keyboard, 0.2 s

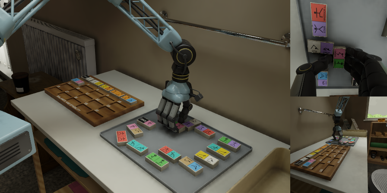R 126 573 949, -3 100 -2, -75 -3 -66, 39, tips 0 -32 176, 30 30 178, 0 30 178, -30 30 178. Camera 1365, 1 44 90, 100 -1 0

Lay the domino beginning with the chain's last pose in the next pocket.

> x8 thumb 0 1 0 index 0 -1 0 middle 0 -1 0 ring 0 -1 0
